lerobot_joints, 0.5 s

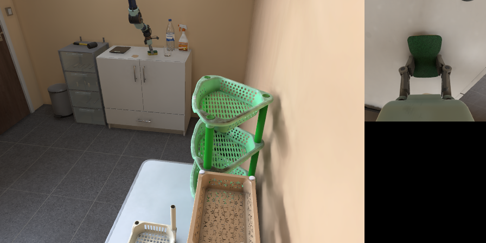R joints 0 9 59 -11 -64 68, 383 -43 27, 8 -18 -98, -89 -45 0, 47. Torso joints 553. Base. Camera -2172 -802 804, 84 15 -52, 17 -99 0
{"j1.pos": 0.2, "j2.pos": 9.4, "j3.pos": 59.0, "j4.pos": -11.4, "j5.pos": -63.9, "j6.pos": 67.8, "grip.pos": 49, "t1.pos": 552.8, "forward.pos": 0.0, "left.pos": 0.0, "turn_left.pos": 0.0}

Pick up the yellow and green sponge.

{"j1.pos": 0.0, "j2.pos": 6.2, "j3.pos": 66.8, "j4.pos": -10.3, "j5.pos": -67.0, "j6.pos": 59.3, "grip.pos": 47, "t1.pos": 552.7, "forward.pos": 0.0, "left.pos": 0.0, "turn_left.pos": 0.0}
